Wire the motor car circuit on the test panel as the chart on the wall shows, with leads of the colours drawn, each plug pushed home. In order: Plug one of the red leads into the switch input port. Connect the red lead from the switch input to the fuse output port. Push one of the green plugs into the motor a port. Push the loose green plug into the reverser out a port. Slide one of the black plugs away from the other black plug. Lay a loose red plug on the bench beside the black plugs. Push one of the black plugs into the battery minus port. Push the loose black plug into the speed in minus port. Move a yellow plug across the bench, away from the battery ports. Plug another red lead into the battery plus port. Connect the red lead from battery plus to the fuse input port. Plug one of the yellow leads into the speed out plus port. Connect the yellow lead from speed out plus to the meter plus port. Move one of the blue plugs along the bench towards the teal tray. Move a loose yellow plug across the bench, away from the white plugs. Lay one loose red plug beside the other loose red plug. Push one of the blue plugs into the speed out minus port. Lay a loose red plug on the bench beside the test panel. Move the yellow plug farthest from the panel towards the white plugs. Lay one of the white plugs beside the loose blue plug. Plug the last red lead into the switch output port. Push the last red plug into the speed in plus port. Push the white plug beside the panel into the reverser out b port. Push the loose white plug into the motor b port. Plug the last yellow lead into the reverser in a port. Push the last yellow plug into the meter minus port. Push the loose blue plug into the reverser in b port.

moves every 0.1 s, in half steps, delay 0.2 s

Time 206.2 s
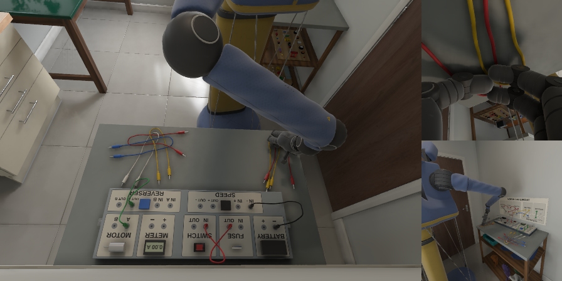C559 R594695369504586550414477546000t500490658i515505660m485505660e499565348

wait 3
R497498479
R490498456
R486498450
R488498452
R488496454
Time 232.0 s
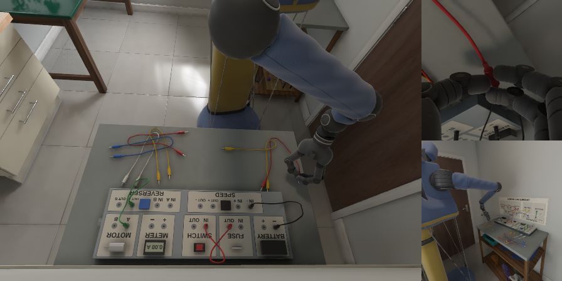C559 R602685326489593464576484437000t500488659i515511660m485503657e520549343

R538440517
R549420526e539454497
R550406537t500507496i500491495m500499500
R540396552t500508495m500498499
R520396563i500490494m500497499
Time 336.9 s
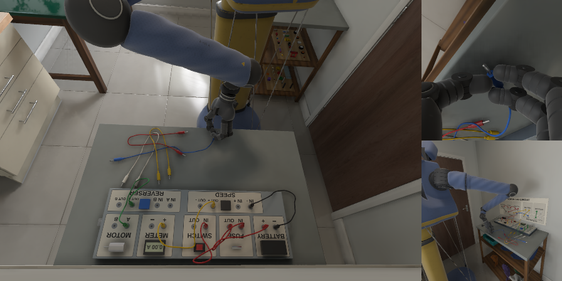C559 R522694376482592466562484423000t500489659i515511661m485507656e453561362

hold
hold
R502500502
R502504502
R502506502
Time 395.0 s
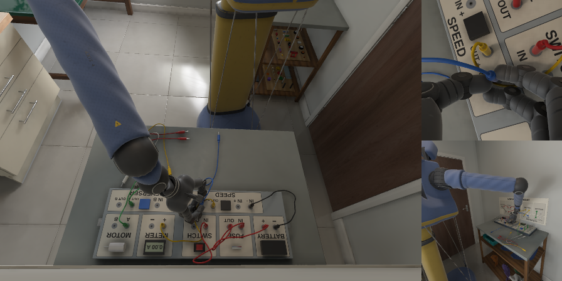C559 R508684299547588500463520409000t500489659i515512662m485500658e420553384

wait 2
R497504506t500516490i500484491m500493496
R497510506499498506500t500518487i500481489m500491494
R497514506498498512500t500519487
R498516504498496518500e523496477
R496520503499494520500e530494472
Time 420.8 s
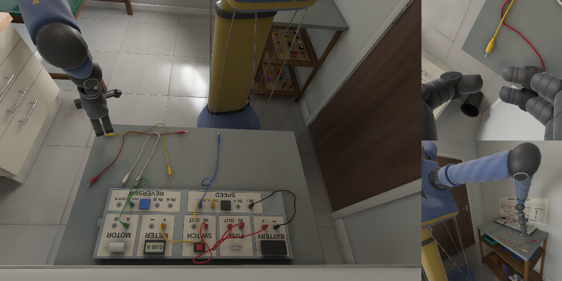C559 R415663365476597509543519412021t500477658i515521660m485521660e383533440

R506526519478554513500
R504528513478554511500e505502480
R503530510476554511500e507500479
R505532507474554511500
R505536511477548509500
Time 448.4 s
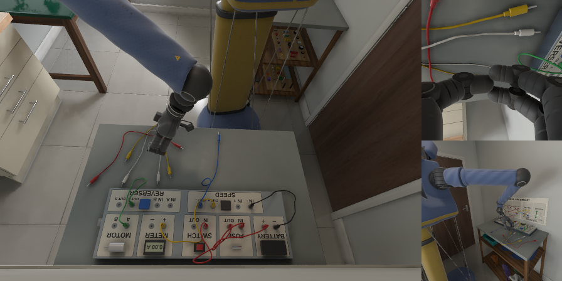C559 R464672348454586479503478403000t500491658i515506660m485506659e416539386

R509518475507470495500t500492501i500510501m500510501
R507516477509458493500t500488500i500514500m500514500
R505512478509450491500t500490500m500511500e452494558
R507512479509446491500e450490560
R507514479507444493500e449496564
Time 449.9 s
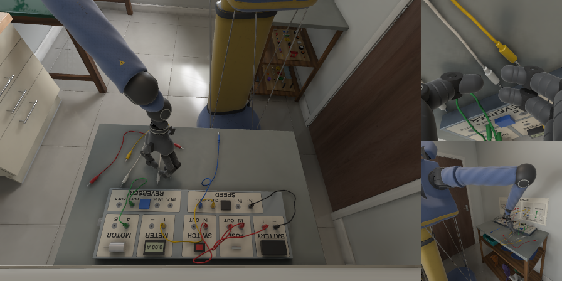C559 R469690331494593463585486450020t500478659i515520660m485520660e398541408

hold
R500498500
R499502496
R499502494
R499502494500498500500
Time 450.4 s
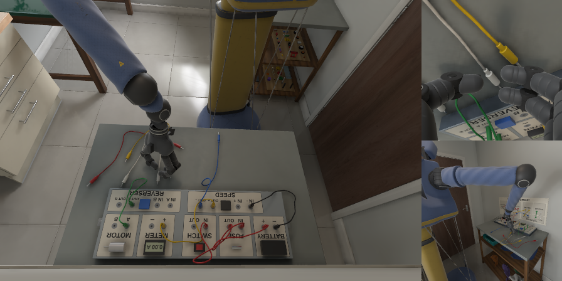C559 R469690331494593463585485450020t500478659i515520660m485520660e398541409

R499502494
R499502494
R499502494
R497502494
R497502494
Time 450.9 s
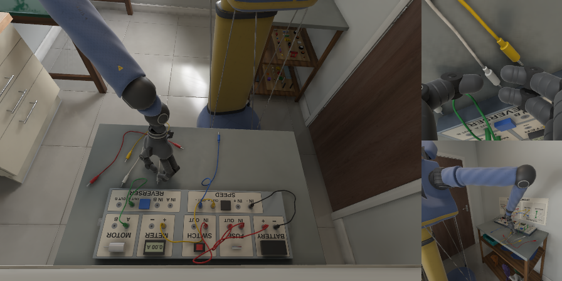C559 R468692329495593463586485450020t500478659i515520660m485520660e399542408

R499502494500498500500
R499502494
R499504496
R498506498
R498508498
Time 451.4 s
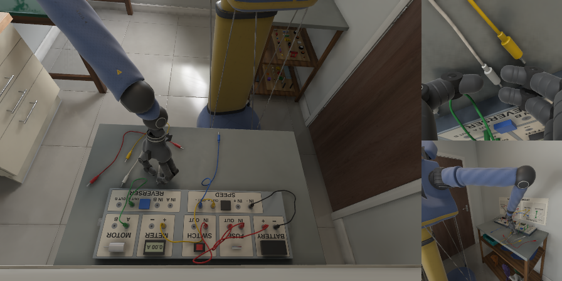C559 R467694327495593463586485451020t500478659i515520660m485520660e400542407

R500508498
R500506498e505504493
R502496502i500501501e500502500
hold
hold
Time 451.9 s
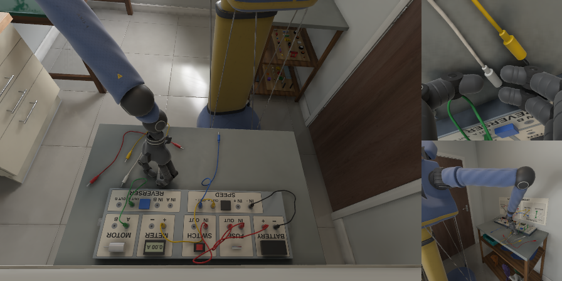C559 R466696325495593463586485451019t500478658i515520659m485520660e401543405

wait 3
Rt500504500i500497500m500497500
R502498502t500505500i500495500m500495500
Rt500505500
Rt500504500i500496500m500495500
Rt500503500i500496500m500495500
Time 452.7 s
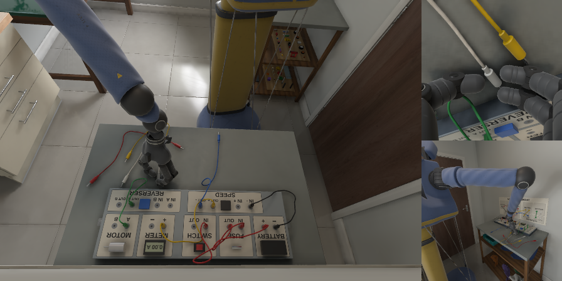C559 R466696325495593463586485451017t500480658i515519660m485519660e400543406

Rt500503500i500496501m500495500
Rt500503500i500496501m500495500
Rt500504500i500496501m500495500
Rt500499500i500499500m500496500
Rt500502498i500498499m500499499
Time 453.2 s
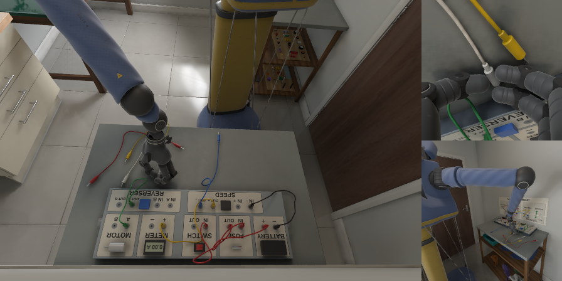C559 R466696325495593463586485451003t500486659i515513660m485511660e400543406

Rt500505495i500495497m500498497
Rt500509494i500493496m500496496
Rt500508495
Rt500508496i500492497m500496499
Ri500491497
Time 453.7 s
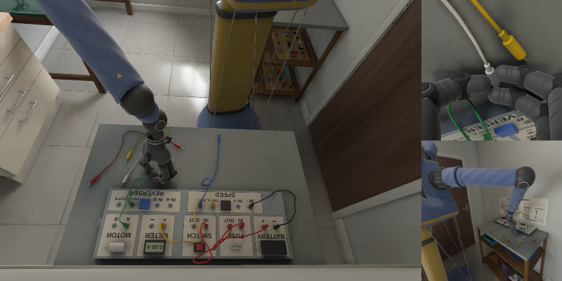C559 R466696325495593463586485451000t500487658i515513659m485507658e400543406

R501492504
R501484504t500508496i500490496
R501474506498500500500t500507496i500490496
R501466508t500504498i500492497m500501501
R501460508t500503498i500493497m500502501
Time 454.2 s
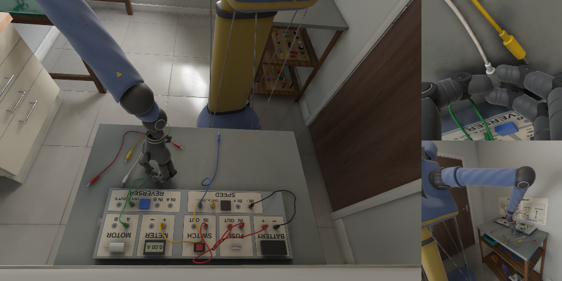C559 R466695326495593463586485451000t500489658i515513660m485503657e400543406

R503456504t500503498m500502501
R501470504t500504498m500501501
Rt500505497i500493496m500499500
Rt500506497i500492496
hold
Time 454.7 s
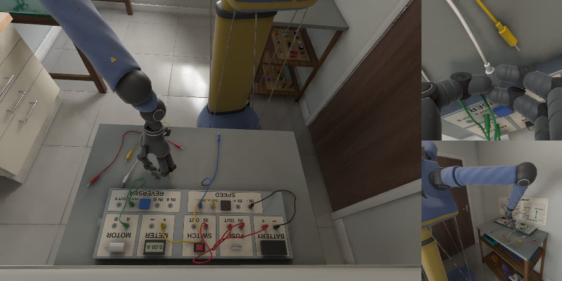C559 R466686327495592462586484451000t500488659i515512661m485504658e396540411

Ri500491496m500498500
hold
hold
hold
R521478513
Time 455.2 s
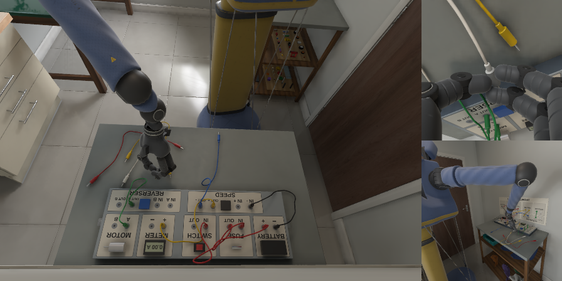C559 R466686327495592462586484451000t500488659i515512661m485503658e396540411

R539460523500496500500
R552448531500480500500t500507496i500491495m500499499e493484511
R557446540500464500500t500508495i500490494e487480523
R561448544500452500500i500489494m500498499
R560458550502446500500t500509494m500498498
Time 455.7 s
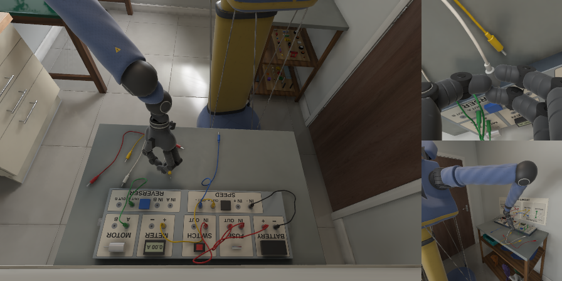C559 R473679331498592462589484457000t500488659i515512661m485503658e396538412

R560470552502442500500i500488493m500497498
R557480556500440500500
R555492558500442498500
R553500561500442498500
R550506563500440498500
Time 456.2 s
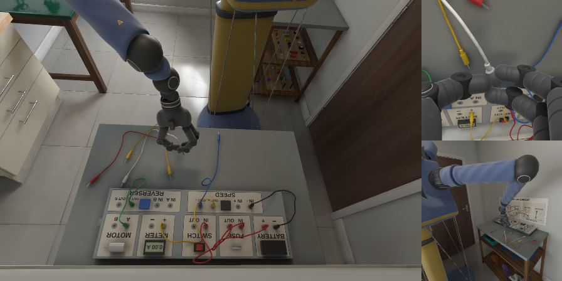C559 R490669345516593465599486507000t500489659i515512661m485502657e391535420

R548512565502440498500e500502500
R544522568502440500500e501502492
R541530572500442500500e506508489
R537540571500448498500e508510483
R534548567502454498500
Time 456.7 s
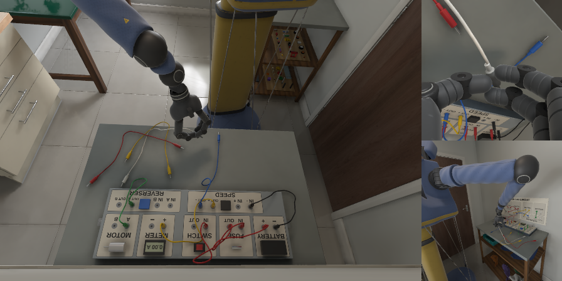C559 R503672363532593480580486559000t500489659i515512661m485502657e391536421

R529556544500472500500
R523562527500490500500
R515556512
R505544505e509532493
R502524502e499524506
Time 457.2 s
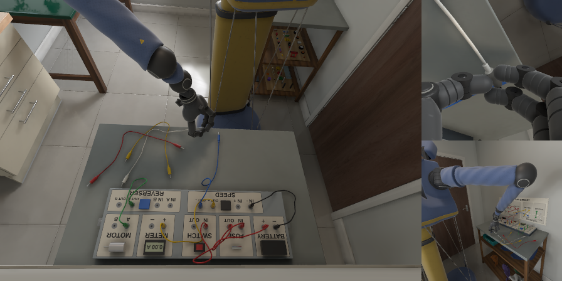C559 R512687377537593491556486582000t500489658i515511660m485502657e396542412

hold
Rt500507497m500499500
Rt500505498i500491495m500500501
hold
hold
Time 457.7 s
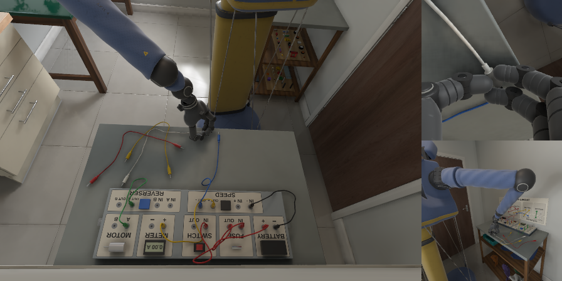C559 R513693377537593491556485581000t500490658i515511660m485502657e398547411

R500498502
R500500502
hold
hold
hold
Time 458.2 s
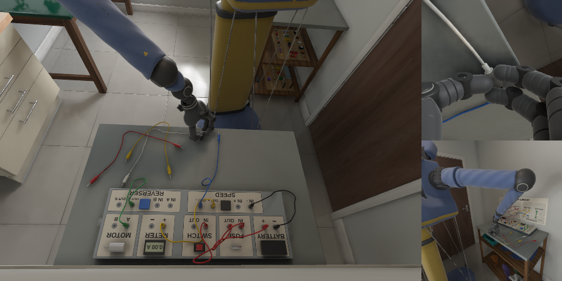C559 R513694377537593491556485581000t500489659i515511660m485502657e398547411

R502498502
R502502502
R502506502
R502508502
R502506500
R502496502t500506497i500490494m500499500
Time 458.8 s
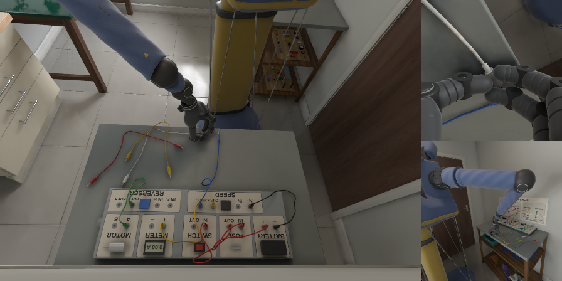C559 R513695377537593491556485581000t500489659i515511661m485502657e398547410

hold
hold
R500498500
hold
R502498502
Ri500491494
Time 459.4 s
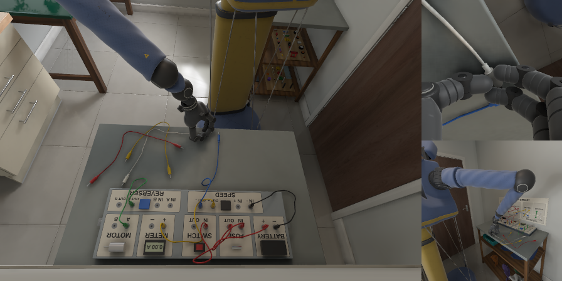C559 R513695377537593491556485581000t500490659i515511660m485502657e398548410

Rt500502499i500496498
R502496502t500499500i500501500m500501500
Rt500498500i500502500m500502500
Rt500497500i500503500m500504500
Rt500496500i500504500m500505500
Rt500490500i500510500m500515502
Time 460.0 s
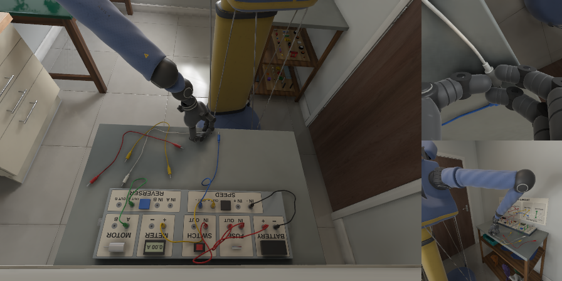C559 R513695377537593491556485581000t500488659i515513661m485503657e398548410

Ri500508499m500515502
Ri500504500m500512502
Ri500501500
hold
hold
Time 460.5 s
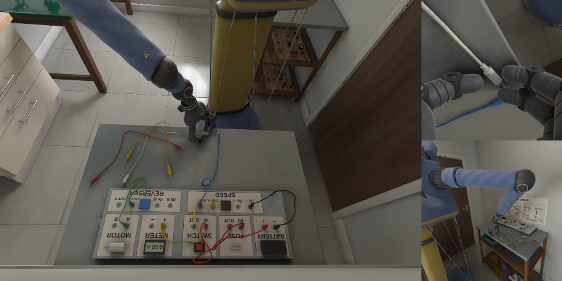C559 R513695377537593491556485581021t500478659i515522660m485520660e398548410

hold
hold
R500496502
R500492502
R502486502
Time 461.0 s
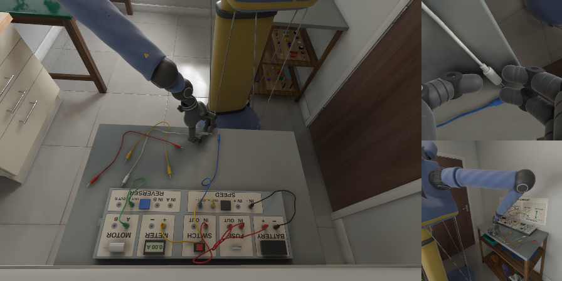C559 R513695377537593491556485581022t500477659i515522660m485521660e398548410

R502476502
R502464502
R502448500
R502436500
R504426502
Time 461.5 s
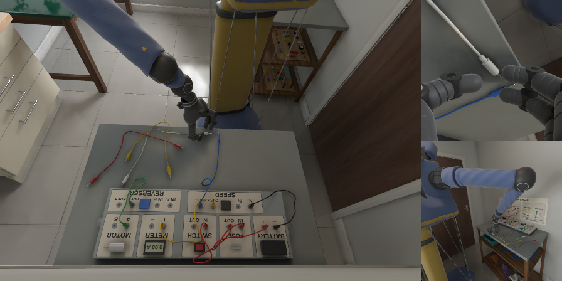C559 R512689377537593491556485581022t500477659i515522660m485521660e396546412

R504424502
R502448500
R502480500
hold
hold
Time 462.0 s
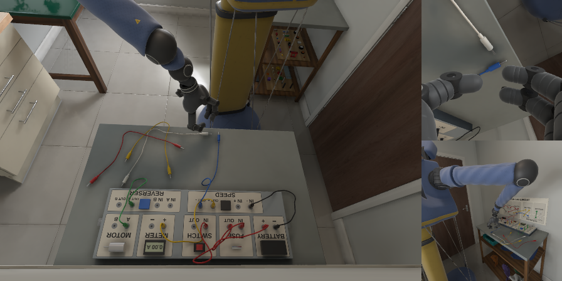C559 R512673377537593491556486581022t500477659i515522660m485521660e392540420

hold
hold
hold
hold
hold
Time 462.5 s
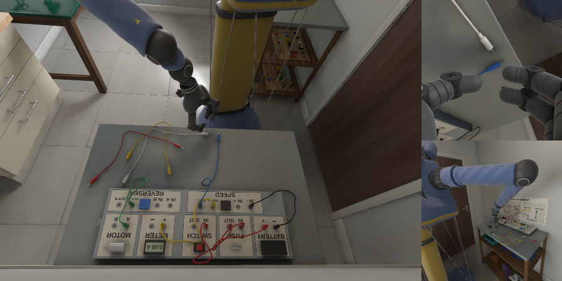C559 R512673377537593491556485581022t500477659i515522660m485521660e392540419

hold
hold
hold
hold
hold
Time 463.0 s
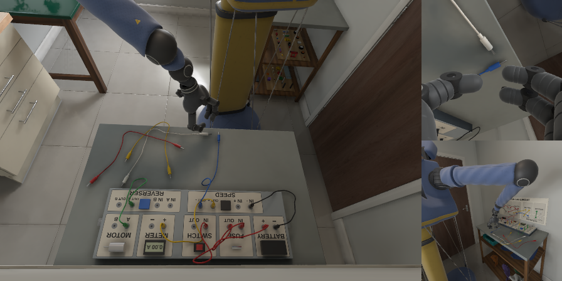C559 R512673377537593491556485581022t500477659i515522660m485521660e392540419

R500492502t500501500i500499500e498492504
R492466497e490480517
R481440490500502500500
R456434478504512502500
R434442467507526505500
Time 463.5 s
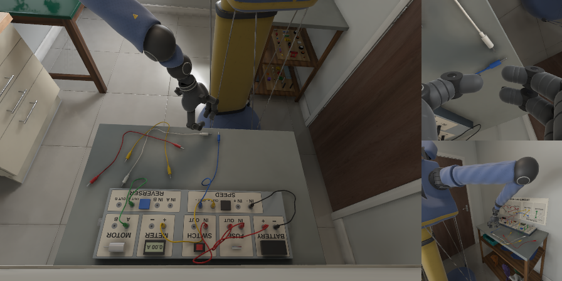C559 R511670377537593491556485581021t500478659i515521660m485521660e391538420

R419462459509540509500
R413482456511548511500
R415492455511552511500
R417496455511554511500
R419496457507556511500
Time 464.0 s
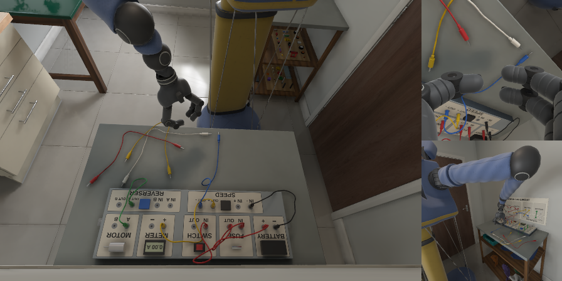C559 R490658366528595487580484558020t500478659i515521660m485521660e385533434

R420496461505556511500
R420496461503558510500
R426498462503558510500
R426498462501558510500
R426498462497558508500
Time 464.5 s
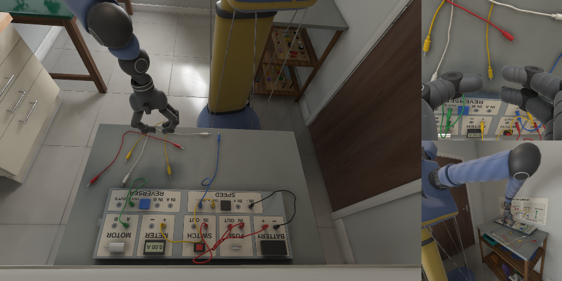C559 R467658354512598483599489507020t500478659i515521660m485521660e384533438

R424498462495558507500
R424498462495556507500e501496492
R424498462493558507500e502494488
R424498460491556507500
R421502459489556507500
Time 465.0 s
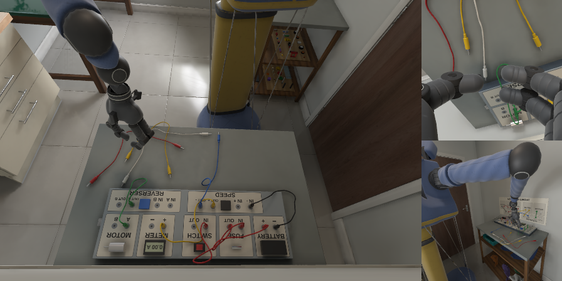C559 R446658343496598479589494454020t500478659i515521660m485521660e384532438

R418506461487554506500
R419518459485552506500
R420534461485550506500
R436562467485542504500
R456586478487532504500
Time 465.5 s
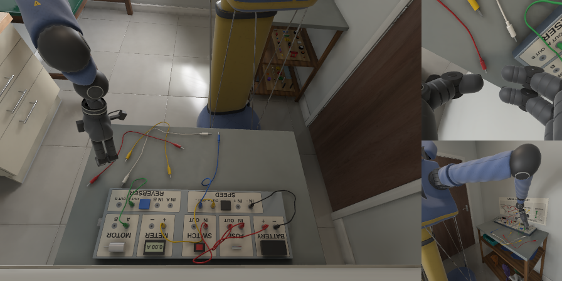C559 R423661331480595475555489417020t500478659i515521660m485521660e385532435

R473592488492518503500e520520454
R487586494e520518458
R494570499e517518466
R499554504
R501528504
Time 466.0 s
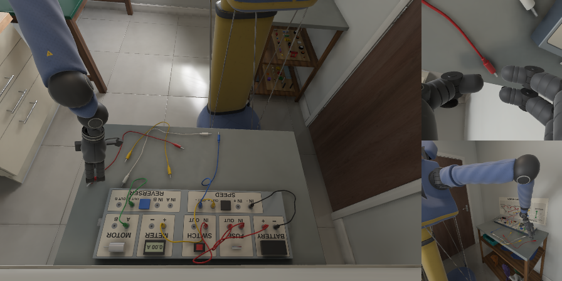C559 R413684325473593474537485408020t500478659i515521660m485521660e389537424

R502506502
hold
hold
R500498502
R498502500
R494502497
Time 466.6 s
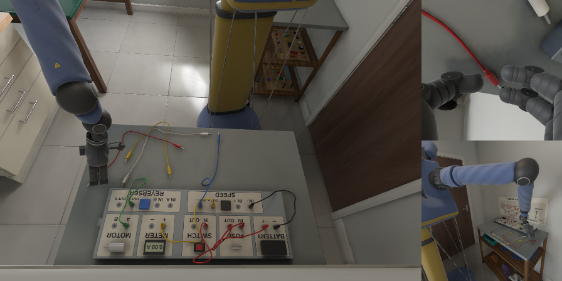C559 R413690326473593473537484409020t500478659i515521660m485521660e391539421

R494502497
R494502497
R492502499
R492502497
R492502497
